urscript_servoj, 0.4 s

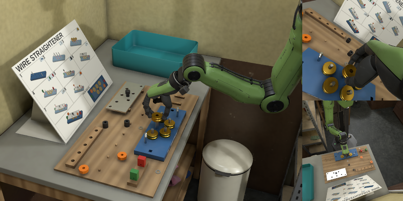R joints 3 14 115 -84 23, 485 -248 83, 0 0 -100, 94 -33 0, 30, tips 16 23 124, 24 69 126, 6 68 125, -10 43 56. Torso joints 757. Base. Camera 490 760 808, 1 -83 -55, -100 -3 2
servoj([0.0540, 0.2362, 2.0137, -1.4590, 0.3999])
rq_move(174)
set_thumb([0.016, 0.023, 0.124])
set_index([0.024, 0.069, 0.126])
set_middle([0.006, 0.068, 0.125])
set_ring([-0.010, 0.043, 0.056])
set_torso([0.757])
set_base([0.000, 0.000, 0.0000])

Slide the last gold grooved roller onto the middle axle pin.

servoj([0.0510, 0.2325, 2.0125, -1.4548, 0.3992])
rq_move(214)
set_thumb([0.017, 0.038, 0.121])
set_index([0.023, 0.060, 0.123])
set_middle([0.006, 0.063, 0.123])
set_base([0.000, 0.000, 0.0001])
